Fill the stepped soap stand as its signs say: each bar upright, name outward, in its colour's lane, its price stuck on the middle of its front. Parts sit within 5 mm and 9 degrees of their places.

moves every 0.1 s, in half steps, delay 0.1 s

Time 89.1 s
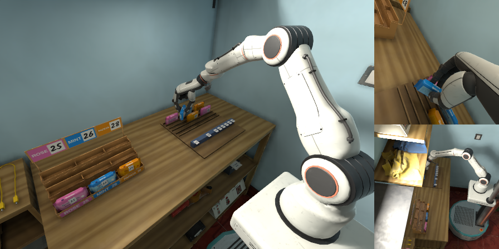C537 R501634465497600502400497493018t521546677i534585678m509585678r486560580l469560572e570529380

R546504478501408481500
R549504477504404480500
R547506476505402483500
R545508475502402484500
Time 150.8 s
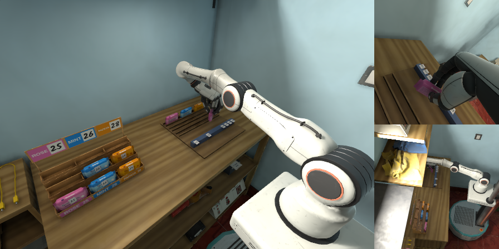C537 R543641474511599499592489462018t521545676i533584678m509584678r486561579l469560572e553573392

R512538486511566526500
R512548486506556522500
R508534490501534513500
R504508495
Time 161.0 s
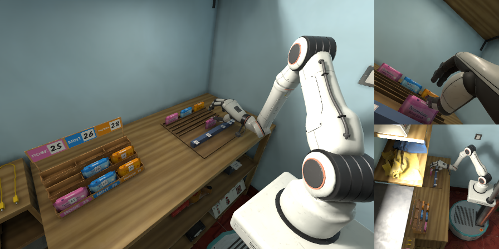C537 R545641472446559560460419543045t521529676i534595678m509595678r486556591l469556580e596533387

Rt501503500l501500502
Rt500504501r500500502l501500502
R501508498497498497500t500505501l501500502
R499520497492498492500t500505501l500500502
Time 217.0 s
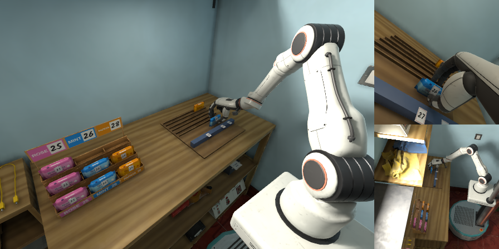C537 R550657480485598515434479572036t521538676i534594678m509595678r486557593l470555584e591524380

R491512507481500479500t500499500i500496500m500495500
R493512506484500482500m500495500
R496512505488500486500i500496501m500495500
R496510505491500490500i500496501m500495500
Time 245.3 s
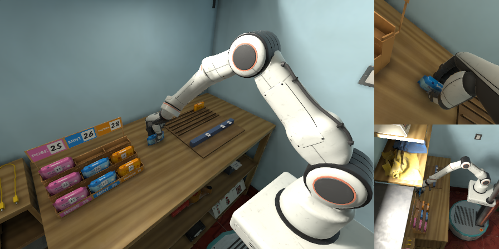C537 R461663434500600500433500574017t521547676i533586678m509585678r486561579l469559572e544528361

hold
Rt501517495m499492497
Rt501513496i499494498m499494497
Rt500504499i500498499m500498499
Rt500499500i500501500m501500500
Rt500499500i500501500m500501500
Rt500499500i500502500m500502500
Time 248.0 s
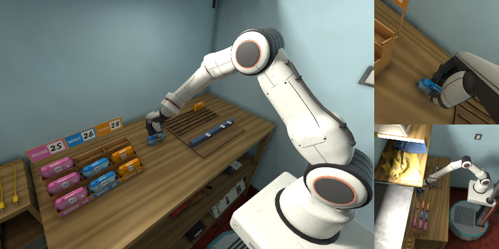C537 R461660434500600500433500574018t521547677i533587678m509586678r486557593l469556584e545526360

Rt502517494i499492497m499492496r500500496l501501496
Rt501517495i499491497m499491496r500500496l501501496
Rr500500496l501501496
Rm500491497r500501496l501501497
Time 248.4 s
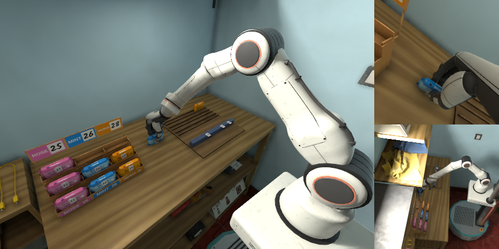C537 R461660434500600500433500574017t521548676i534586678m509586677r486557587l470557578e545526360

Rr500501496l500501497
hold
Rt502517495r499501496l500501497
hold
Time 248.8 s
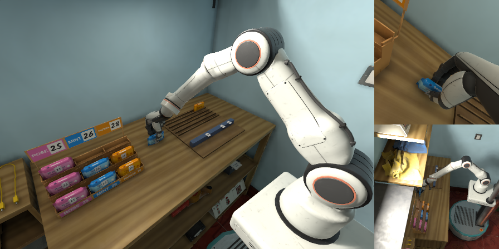C537 R461660434500600500433500574017t521548676i534586678m509586678r486558582l470558574e545526360

hold
R503498499499500502500r500502498l500501498
R503498499498498504500
R505496498500498506500
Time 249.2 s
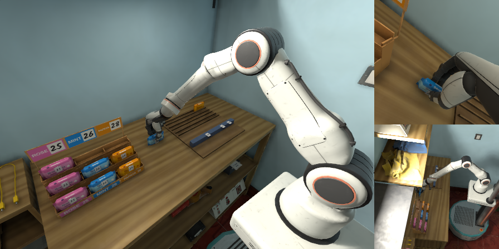C537 R461660434499600499432500573017t521548676i534586678m509586678r486560580l469559572e545526360

R507496499501500509500
R506496496501500509500
R506498496502500510500
R502498494506500507500
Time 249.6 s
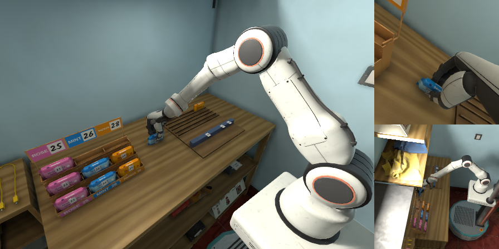C537 R462659433493600501432494573017t521548676i534586678m509586678r486560580l469559572e547525360

R500498494507500503500
R503498493510502498500
R507498494512502496500
R507498494512502496500
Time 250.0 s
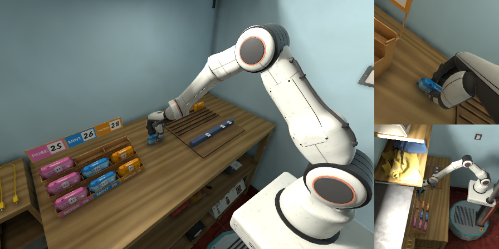C537 R462659433491599507432489573017t521548676i534586678m509586678r486560580l469559572e546524359

R509498495513502499500
R511500494515502506500
R509500493513500510500
R507498494507500509500
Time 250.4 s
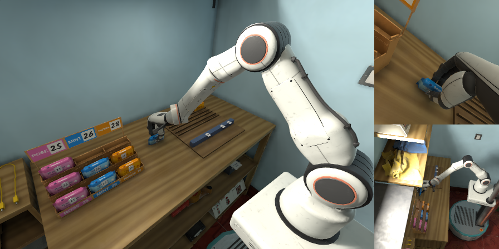C537 R463659432488598517433480572017t521548676i534586678m509586678r486560580l469559572e546523357

R503496497501500507500
R503498499498500504500
hold
hold
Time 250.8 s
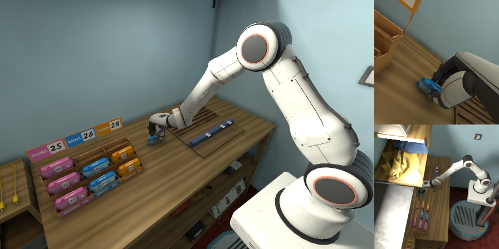C537 R463659432485597517434478572017t521548676i534586678m509586678r486560580l469559572e546523357

R503498499
hold
R503500499
hold
R503500499
R503502499
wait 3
R503504499
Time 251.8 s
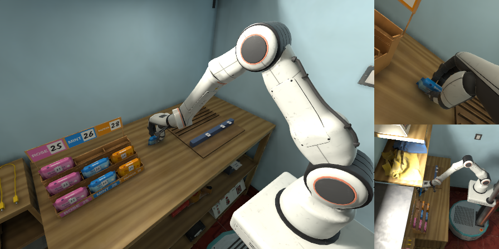C537 R463659432485597517434478572017t521548676i534586678m509586678r486560580l469559572e546523358

R502504501
R502504501
R502504501
R502504501
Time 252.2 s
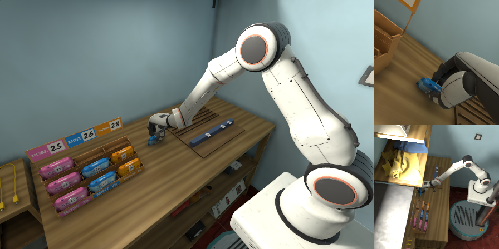C537 R463660432485597517434478572017t521548676i534586678m509586678r486560580l469559572e546523358

R499504502
hold
R499504502
hold
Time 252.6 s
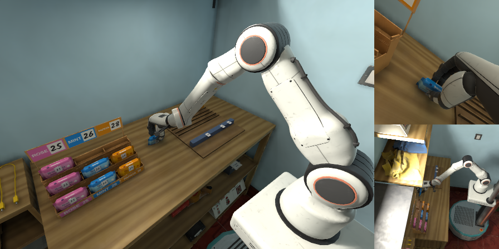C537 R462660433485597517434478572017t521548676i534586678m509586678r486560580l469559572e546523358

hold
hold
hold
R502504501
R499504502
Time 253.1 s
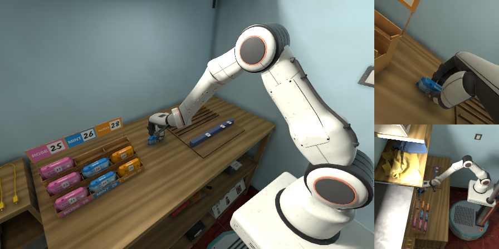C537 R462660433485597517434478572017t521548676i534586678m509586678r486560580l469559572e546524358

R498504504
hold
R499502502
hold
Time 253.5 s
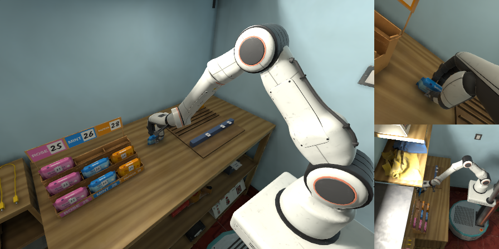C537 R462660434485598517434478572017t521548676i534586678m509586678r486560580l469559572e546524358

hold
hold
R503498499
R503494497501500503500
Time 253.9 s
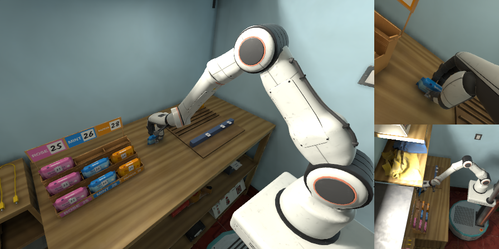C537 R462660434486598517434478572017t521548676i534586678m509586678r486560580l469559572e546524358

R503494497505500504500
R506494496507502505500
R507496494511502509500
R510498491514500514500
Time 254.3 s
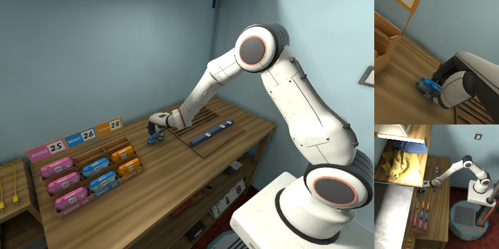C537 R462659433482596522436471571017t521548676i534586678m509586678r486560580l469559572e546523358

R511502489515498515500
R513502490515498515500
R511502489514500512500
R510500491511500509500
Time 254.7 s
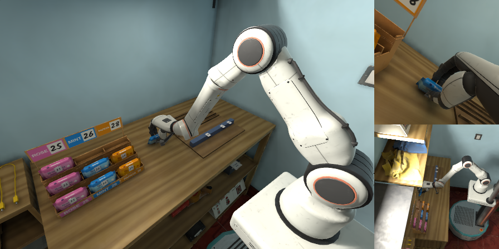C537 R464659431471590533439456566017t521548676i534586678m509586678r486560580l469559572e544525358

R507498494506500507500
R505494498
R503492499
R503490499
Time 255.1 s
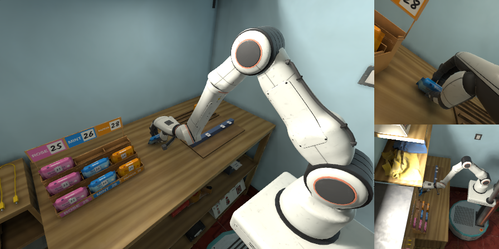C537 R464658431469588535440453565017t521548676i534586678m509586678r486560580l469559572e544525358

R500484500
R499476502499500497500
R498474506497500497500
R494476508495500496500
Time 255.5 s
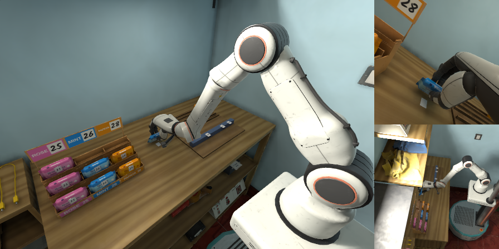C537 R463654432470590533440455566017t521548676i534586678m509586678r486560580l469559572e546522357

R498486506
hold
hold
hold
R497498503503498493500
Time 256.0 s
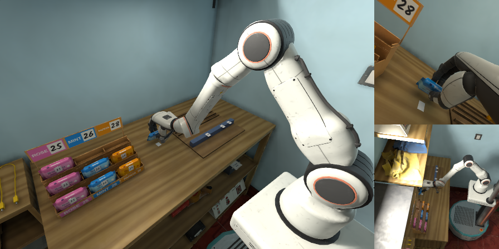C537 R463653432471590532439457566017t521548676i534586678m509586678r486560580l469559572e547521356

R492500508502494484500
R484504517492496477500
R480506526479500478500
R480506528466504488500
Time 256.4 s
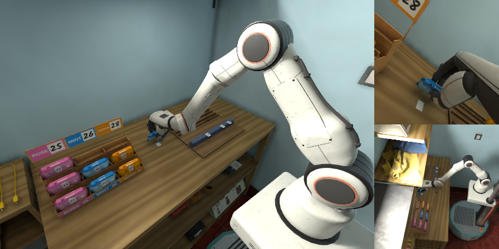C537 R461655435482594528433467566017t521548676i534586678m509586678r486560580l469559572e546523357

R487504527460508496500
R493504521471506497500
R495500513484500496500
R495500502492498494500
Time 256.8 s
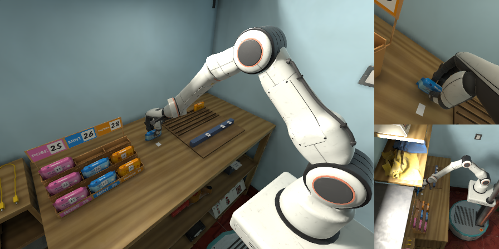C537 R458657439489599505433489574017t521548676i534586678m509586678r486560580l469559572e546527362

R496500500496498494500
R499502502500500494500
R500500504502502494500t503517495i499492498m499490496r499501499
R500500504505502493500
